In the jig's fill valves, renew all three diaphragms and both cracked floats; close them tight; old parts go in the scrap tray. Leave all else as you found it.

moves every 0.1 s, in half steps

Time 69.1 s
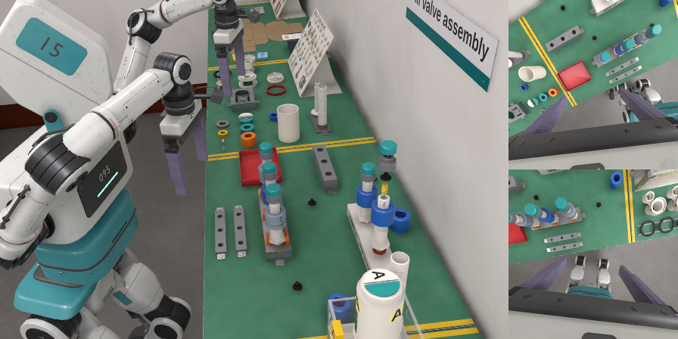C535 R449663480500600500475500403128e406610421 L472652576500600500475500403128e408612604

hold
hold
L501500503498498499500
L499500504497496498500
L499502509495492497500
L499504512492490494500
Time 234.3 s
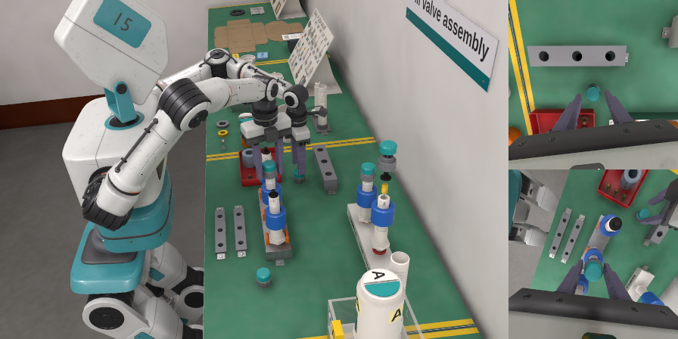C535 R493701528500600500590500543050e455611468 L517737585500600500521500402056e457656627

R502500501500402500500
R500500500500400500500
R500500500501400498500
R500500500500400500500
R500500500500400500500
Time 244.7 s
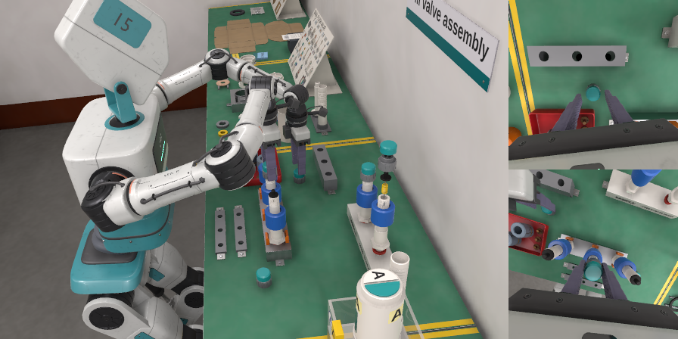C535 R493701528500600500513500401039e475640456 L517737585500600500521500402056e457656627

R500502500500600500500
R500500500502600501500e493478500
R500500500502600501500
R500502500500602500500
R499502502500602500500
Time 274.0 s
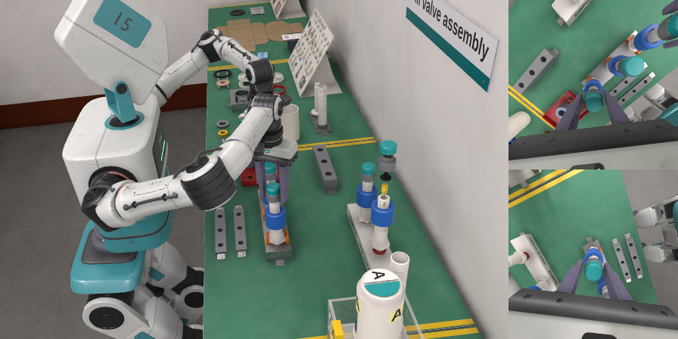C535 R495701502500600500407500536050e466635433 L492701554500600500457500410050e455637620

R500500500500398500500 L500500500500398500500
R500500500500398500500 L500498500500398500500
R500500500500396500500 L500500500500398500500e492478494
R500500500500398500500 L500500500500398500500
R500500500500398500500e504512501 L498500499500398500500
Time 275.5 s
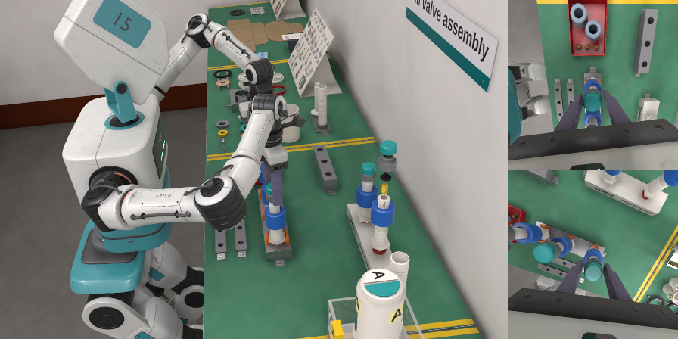C535 R495701502500600500530500405050e471646432 L492701555500600500598500522050e449623615

hold
hold
hold
hold
R500500500500502500494
L500500500500500500493
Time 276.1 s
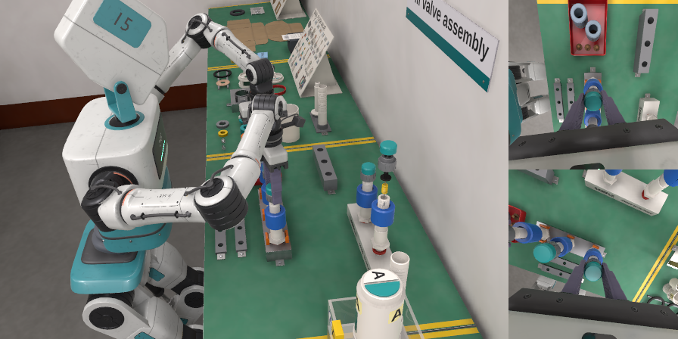C535 R495701502500600500529500404038e471646432 L492701554500600500598500522039e449623615

hold
L500500500500500500504
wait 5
R500500500500544500500e497490501 L500500500500544500500
R500500500500588500500 L500500500500588500500
R500500500500600500500 L500500500500602500500
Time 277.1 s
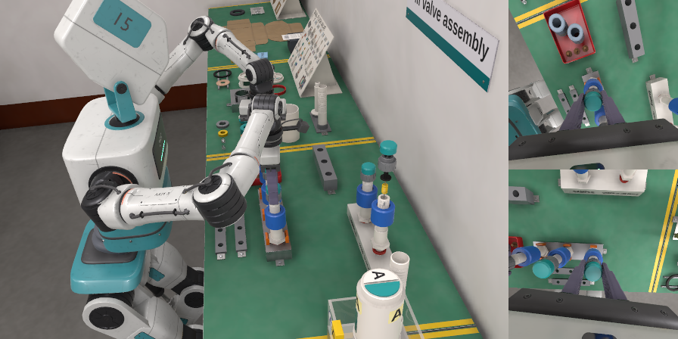C535 R495701502500600500487500401038e470644432 L492701554500600500598500479039e451625617

R500500500500602500500e493482500 L500500500500602500500e510522510
R500500500500602500500 L500500500500602500500
R500500500502602501500 L502500501500602500500e508520506
R500500500502602501500 L502500501500602500500
R500500500500602500500e493480500 L500500500500602500500
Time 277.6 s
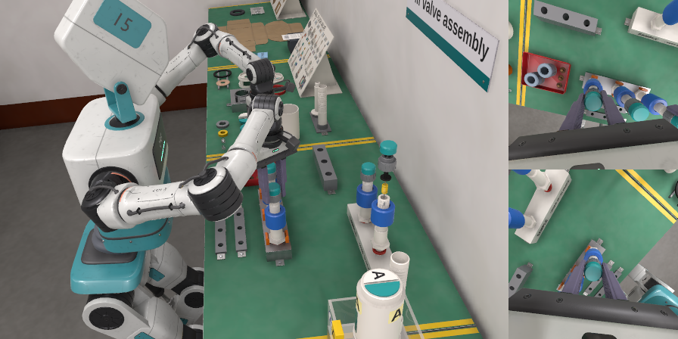C535 R495701502500600500410500456038e469640432 L492701554500600499537500407039e453632619

R500500500500602500500 L500500500501602498500
R500500500500604500500 L500500500501604498500e508516503
R500500500500604500500 L502500501501604498500
R502500501501602498500e491478503 L502500501500602500500
R502500501501602498500 L502500501501602498500
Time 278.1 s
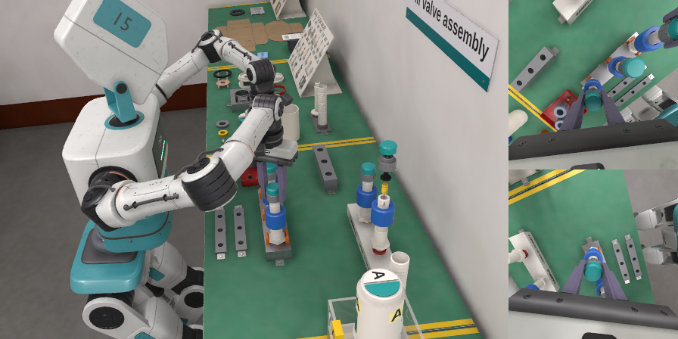C535 R495701502500600500414500551038e467635433 L492701554499600499442499418039e456638620

R500500500500602500500 L500500500501602498500e504512501
R500500500500602500500 L502500501501602498500
R500500500498602499500e488476506 L502500501501602498500
R500500500500604500500 L502500501501602498500
R500500500500604500500 L502500501499604497500e504512501
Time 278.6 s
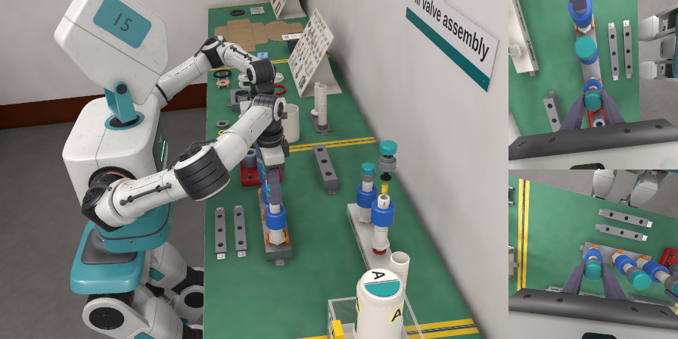C535 R495701502500600500496500600038e464629434 L492701555499600500400499503039e458643621

R500500500500602500500 L501500498499604497500
R500500500500602500500 L500500500499602497500
R500500500500602500500e486470513 L501500498499602497500e504512501
R500500500500602500500 L503500499498602499500
R500500500500602500500 L501500498498602499500
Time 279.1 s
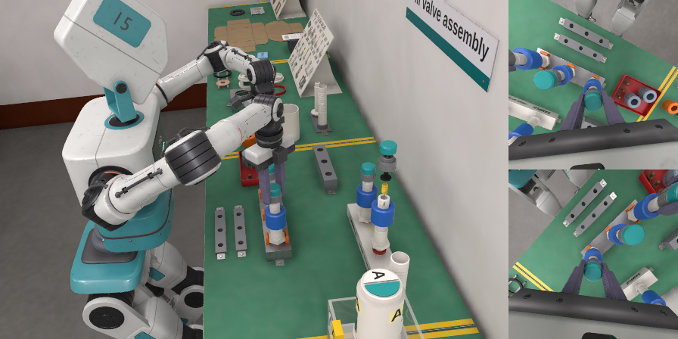C535 R495701502500600500581500559038e460622436 L492701555499600500447500585039e459647621

R502500501500602500500 L500500500498602499500e502510501
R500500500500602500500 L500500500498604499500
R500500500500596500512 L500500500498596499511
R500500500500560500500 L501500498500558500500
L501500498500520500500
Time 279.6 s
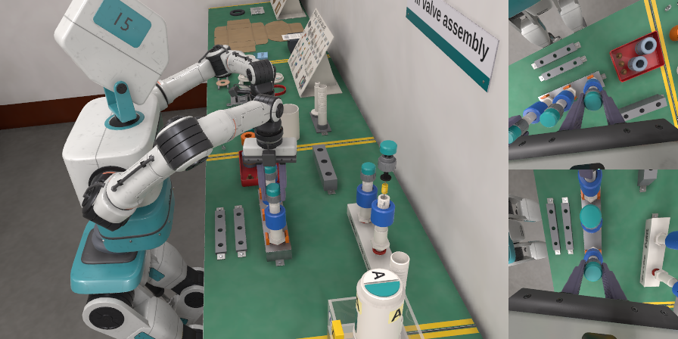C535 R495701502500600500599500487040e457616440 L492701554499600500520500598039e460650620

hold
hold
hold
R500500500500492500500 L500500500500492500500
R500500500500456500500 L500500500500456500500e496490502
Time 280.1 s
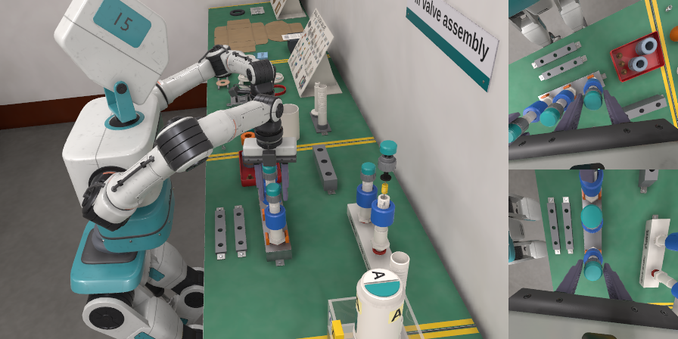C535 R495701502500600500600500495050e457616440 L492701554500600500514500599050e460650620

R500500500500418500500 L500500500500418500500
R500500500500402500500e514522487 L500500500500400500500
R500500500500398500500 L500502500500398500500
R500500500500398500500 L499500502500398500500e494484501
R502500501500398500500 L500498500500398500500
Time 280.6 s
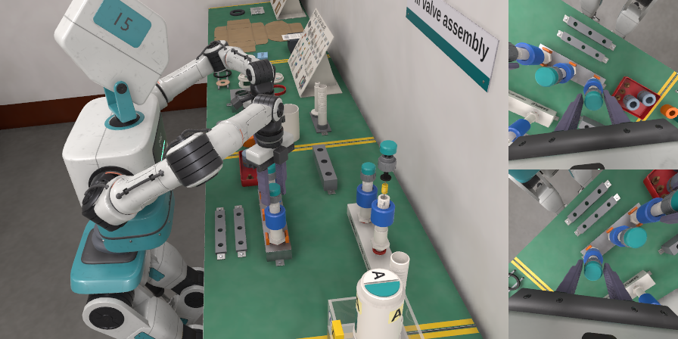C535 R495701502499600500563500578050e461623436 L492701555500600500427500569050e459646621

R500500500501398498500 L500500500500398500500e495480497
R500500500501398498500 L500500500500398500500
R500500500500398500500 L498500499500398500500
R500500500498398499500e509518497 L500500500500398500500
R500502500500398500500 L500500500500398500500e494480498
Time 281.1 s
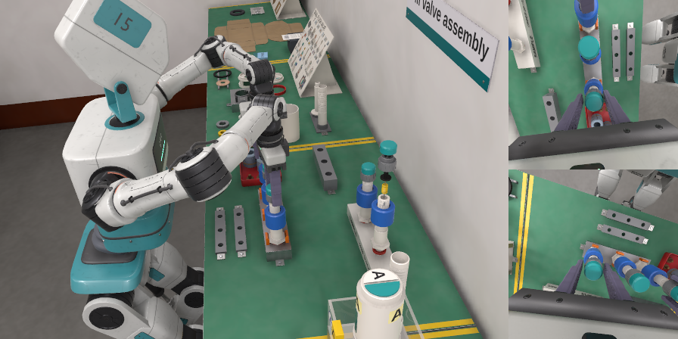C535 R495701502500600500469500595050e464630434 L492701554500600500403500477050e457642621

R500500500500396500500 L500500500500396500500
R501500498500396500500 L500500500500396500500
R500500500500398500500 L500500500499398502500e492482497
R499500502500398500500 L500500500499398502500
R500500500500398500500e506514499 L500500500500398500500
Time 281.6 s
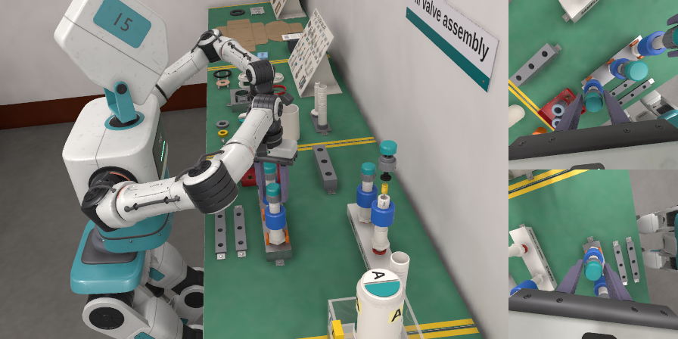C535 R495701502500600500404500526050e467636432 L492701554500600500466500406050e455637620

R500500500500398500500 L500500500500398500500
R500500500500398500500 L500500500500398500500e492478494
R500500500500398500500 L500500500500398500500
R500500500500398500500 L500498500500398500500
R500502500500398500500e506514502 L498500499500398500500e490476493
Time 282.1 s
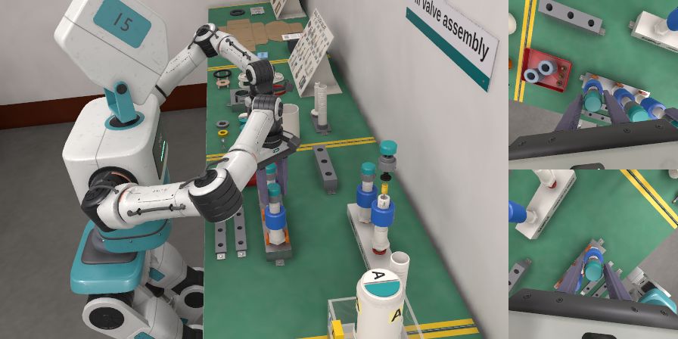C535 R495701502500600500425500434050e469641432 L492701555500600500559500420050e453632619

R500500500500398500500 L500500500500398500500
R500500500500398500500 L500498500500398500500
R500500500498398499500 L500500500500398500500e488476492
R500500500498398499500 L500500500498398499500
R500500500500404500500 L500500500498404499500
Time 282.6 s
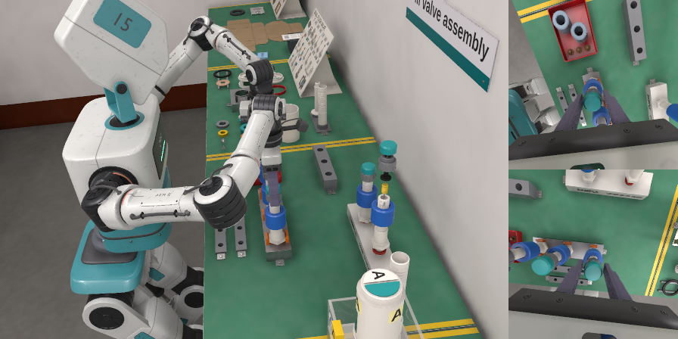C535 R495701502500600500513500401050e470645432 L492701555500600500600500505050e450625617

R500502500500440500500e502504501 L500500500500442500500
R500500500 L500500500500480500500
L500500500
R500500500500500500478 L500500500500500500478
hold
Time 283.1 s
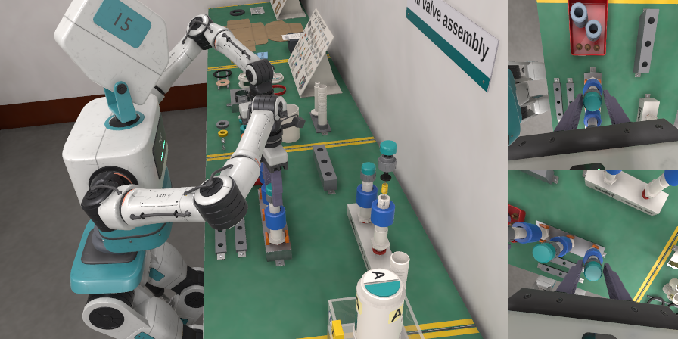C535 R495701502500600500530500405046e471646432 L492701554500600500597500522050e450624616

L500500500
hold
hold
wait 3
R500500500500544500500 L500500500500544500500e503504502
R500500500500586500500 L500500500500586500500
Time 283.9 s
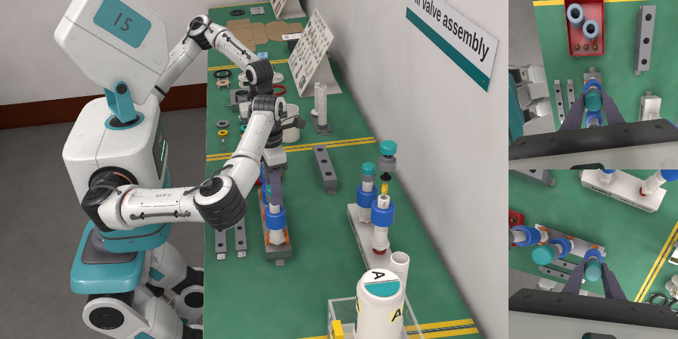C535 R495701502500600500525500403038e470645432 L492701554500600500598500517039e450624616

R500500500500598500500 L500500500500598500500
R500500500500598500500 L500500500500598500500e510522507
R500500500500598500500 L500500500500598500500
R500500500500600500500e493480500 L500500500500598500500
R502500501500600500500 L502500501501600498500
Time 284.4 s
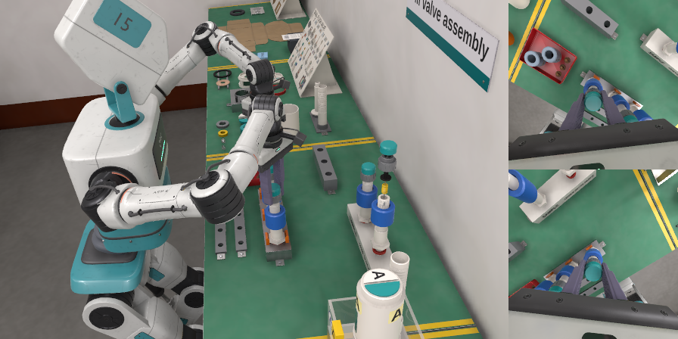C535 R495702502500600500429500429038e469641432 L492701554500600499565500424039e453631619

R500500500500598500500 L502500501501600498500e508516503
R500500500501598498500 L502500501501598498500
R500500500501600498500 L500500500501598498500
R502500501500600500500e492480502 L500500500501600498500e506516502
R502500501500598500500 L502500501501600498500
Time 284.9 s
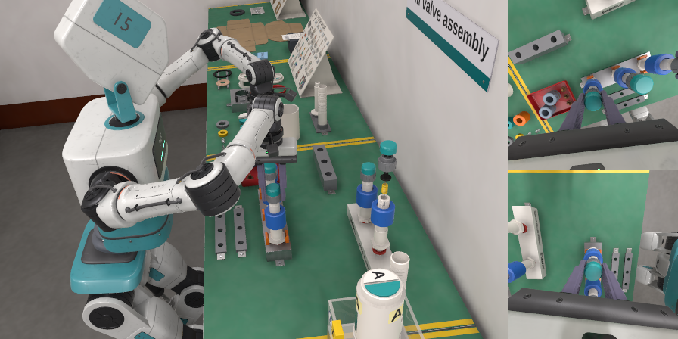C535 R495702502499600500401499517038e467637433 L492701554500600500475499403039e455636620

R502500501501598498500 L502500501501598498500
R500500500499598497500 L502500501501598498500e506514502
R500500500500600500500 L502500501501600498500
R500500500500600500500e489476505 L502500501501600498500
R500500500498598499500 L503500499501598498500
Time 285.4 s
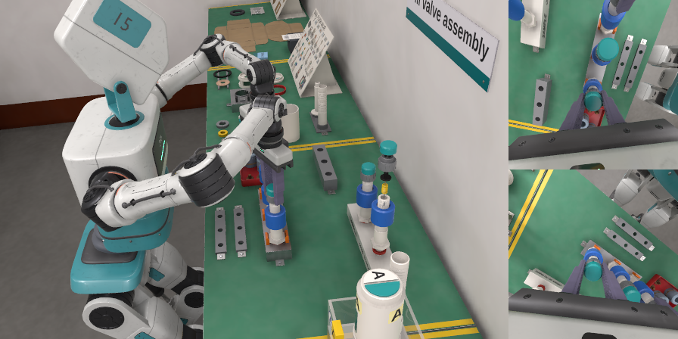C535 R495702502499600500457499590038e465631433 L492702554499600500407499464039e457642621

R500500500498598499500 L502500501499598497500e503512502
R501500498500600500500 L502500501499600497500
R501500498500600500500 L503500499499600497500e503508499
R500500500500598500500 L501500498499598497500
R500500500498598499500e486472513 L501500498499598497500
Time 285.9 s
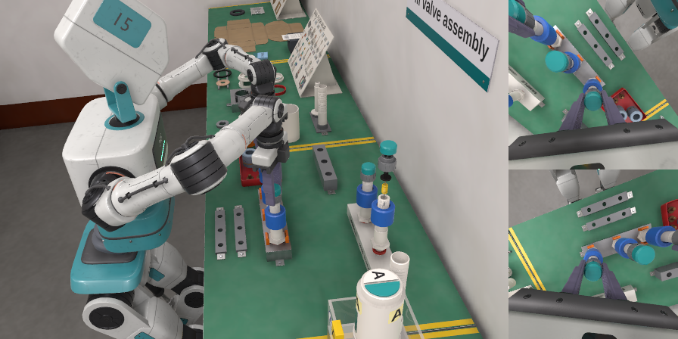C535 R495702502500600501548500588038e462626435 L492702555499600500416499555039e459645621

R500500500498598499500 L501500498499600497500
R500500500500596500500 L503500499498596499500
R501500498500582500500 L501500498498580499500e501508503
R500500500500564500500 L501500498498564499500
R500500500500558500500 L500500500498558499500
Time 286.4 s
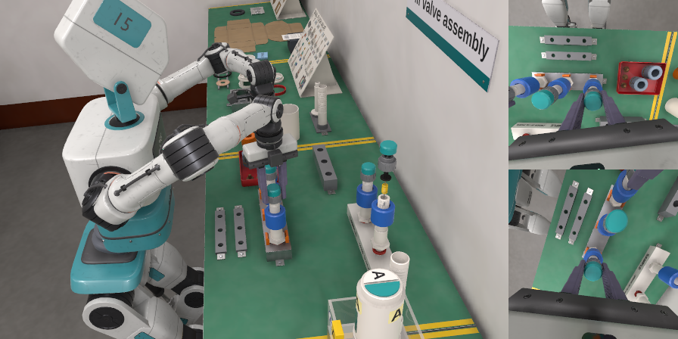C535 R495702502500600500596500528040e459620438 L492702554500600501481499598040e460648620

R500500500500556500500 L500500500498554499500
R502500501500536500500 L498500499500534500500
L498500499500512500500
hold
R501500498
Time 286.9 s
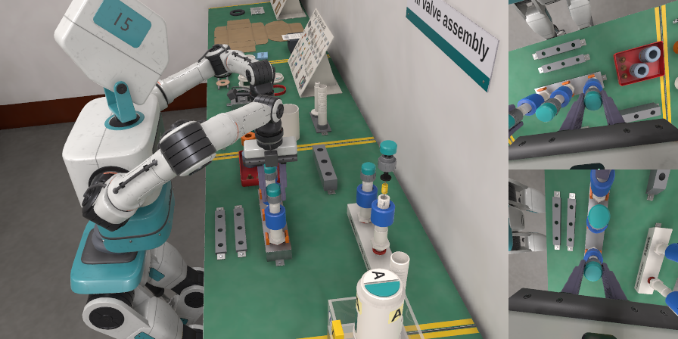C535 R495702502500600500600500503039e458618439 L492702554500600500504500600038e460650621

R501500498500502500511 L500500500500506500514
hold
hold
hold
R500500500
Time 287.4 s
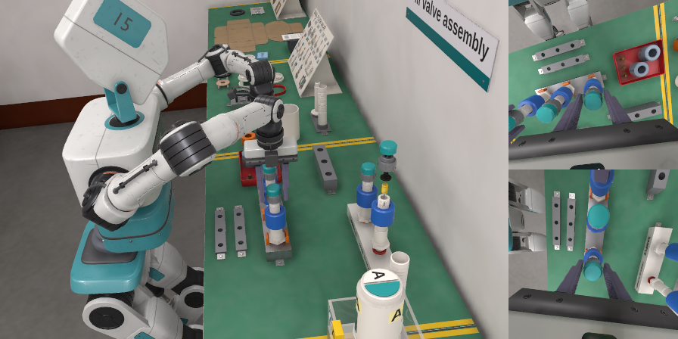C535 R495702502500600500600500502050e458618439 L492702554500600500507500600052e460650621

hold
R500500500500496500500 L500496500
R500500500500466500500e501502498 L500470500
R500500500500436500500 L497442501500500500504e493464493
R500500500500424500500 L488424506e482442497
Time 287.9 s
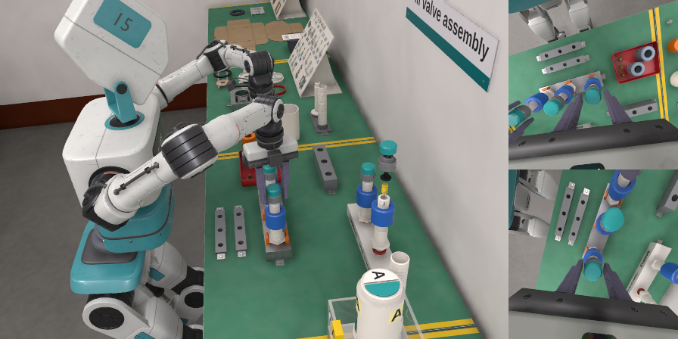C535 R495702502500600500596500527050e459619438 L492695555500600500507500600052e459646620

R500500500500426500478 L476420513500500500526e471436507
R500500500501454498500 L452430527e454438524
R499500502 L428444540499500502503e444454542
L416460547e443474551
L416480547
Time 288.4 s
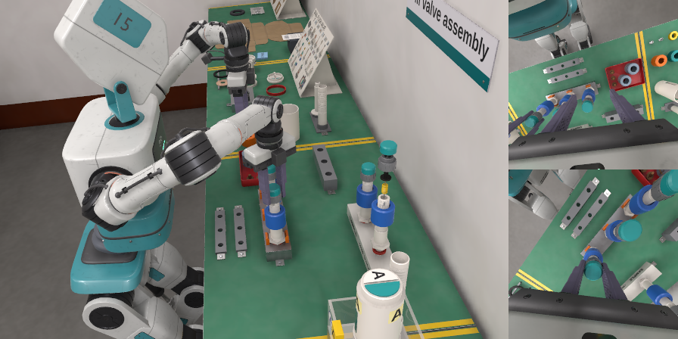C535 R495702502500600500581500559039e460622437 L474677564501600499507501600080e446632629

L431506537
L453526526
L476522513
R500498500500504500500
R500498500500520500500 L498502499502500501500
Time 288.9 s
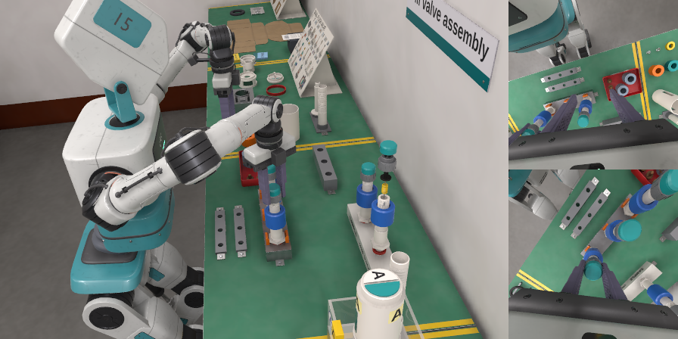C535 R495702502500600500582500557039e460622437 L466680569500600499507501600080e440635637

R500498500500540500500
R500500500500554500500 L500500500
R500500500500556500500
R502500501502560501500
R502500501500556500500
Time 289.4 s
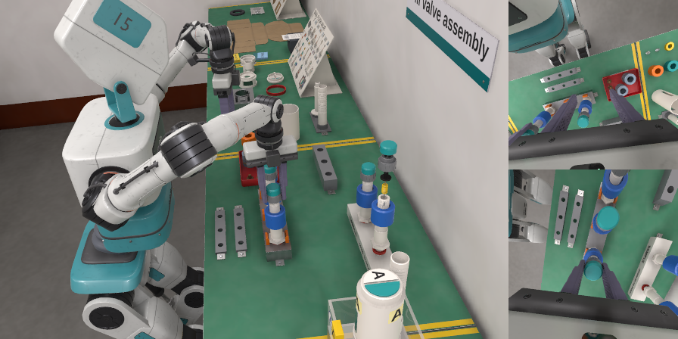C535 R495702502500600500599500512040e459619439 L466680569500600500507500600080e440635636

R501500498500536500500
hold
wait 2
R500500500500502500513
hold
hold
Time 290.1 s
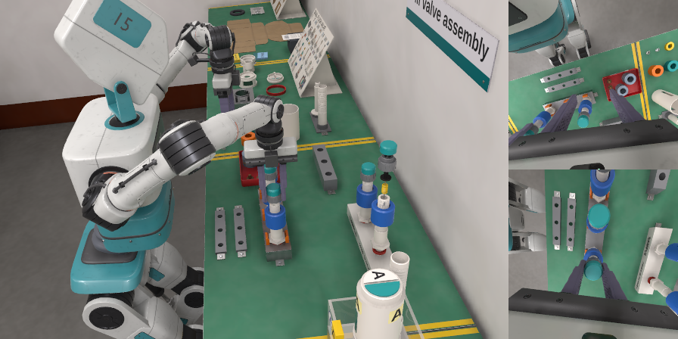C535 R495702502500600500600500502039e458618439 L466681569500600500507500600080e440635636

hold
hold
hold
R500486500
R500462500
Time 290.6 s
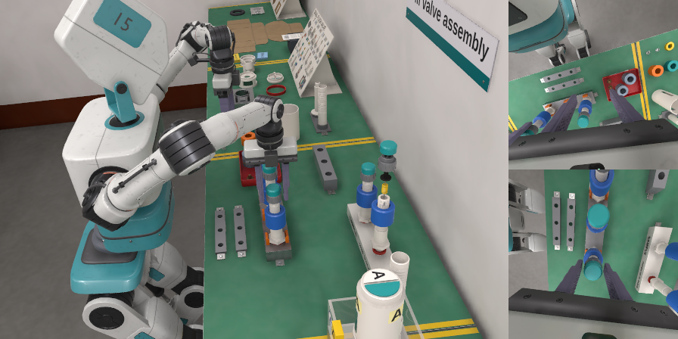C535 R495701502500600500600500502052e458618439 L466681569500600500507500600080e440635636

R498440499
R498428496 L500500500
R491426484500500500526
R482430463
R472444446500500500528
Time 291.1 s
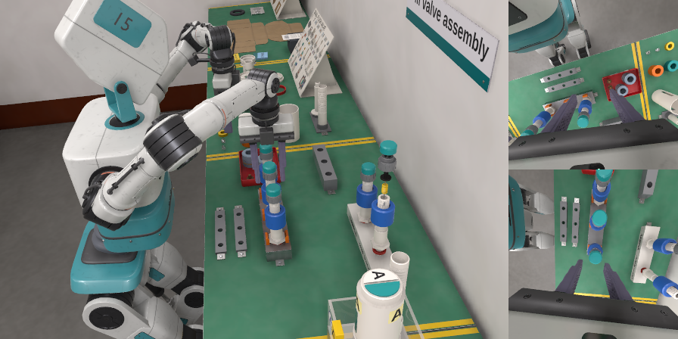C535 R493682498500600500600500501052e451613435 L466681569500600500507500600080e440635636

R465462434
R469488442
R480516462
R491524482e491504484
R497514493
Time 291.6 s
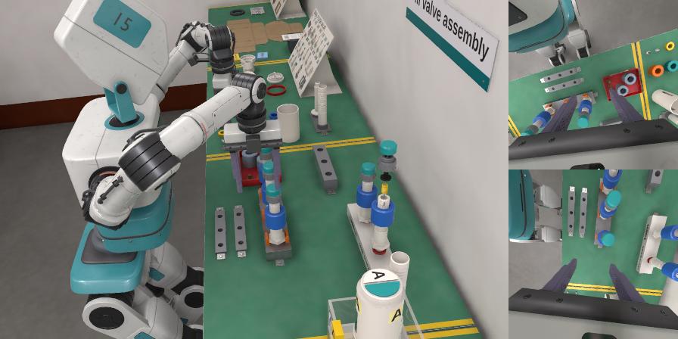C535 R487680485500600501600500502080e444614423 L466681569500600500507500600080e440635636

hold
hold
hold
hold
hold
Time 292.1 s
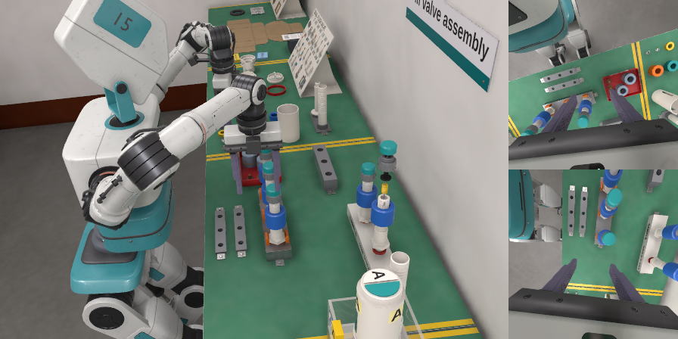C535 R486681485500600500600500502080e444614423 L466681569500600500507500600080e440635636

hold
hold
hold
hold
hold
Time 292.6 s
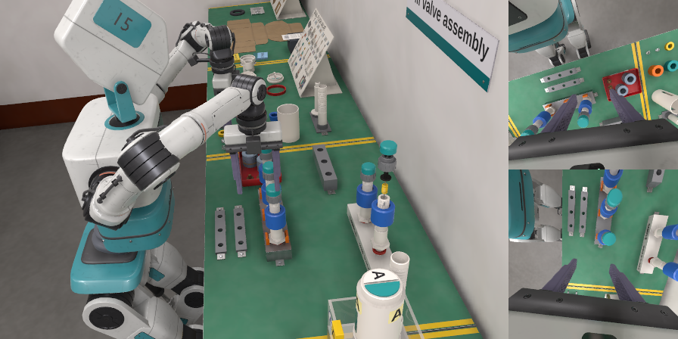C535 R486681485500600500600500502080e444614423 L466681569500600500507500600080e440635636

done
